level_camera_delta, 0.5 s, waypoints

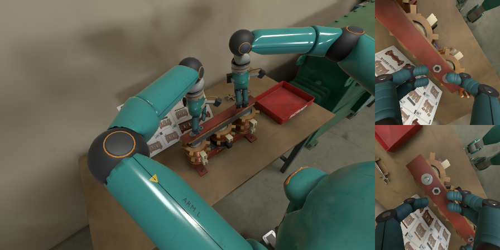R 129 497 500, 4 100 -2, 0 -2 -100, 31, tips 0 -25 130, 12 23 130, -12 24 130. L -33 504 404, 1 100 -1, -20 -1 -98, 30, tips 0 24 130, 12 -23 131, -12 -23 131. Base. Camera 755, -12 77 63, 99 16 0

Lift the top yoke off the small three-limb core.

R499496499499519499501t500500500i500500500m500500500 L502493500499614495501t500500500i500500499m500499501 B500500500
